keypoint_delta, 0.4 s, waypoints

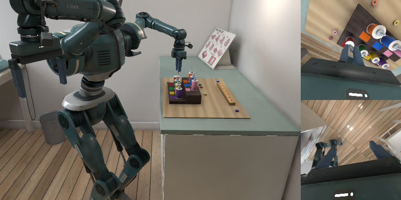R -284 229 621, 0 100 0, -59 0 -81, 110. L 171 440 1475, 0 100 0, 32 0 -95, 16. Base. Camera 568, 0 40 92, 100 0 0

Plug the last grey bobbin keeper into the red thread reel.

R500500500 L490504499499500506502500496 B500500500
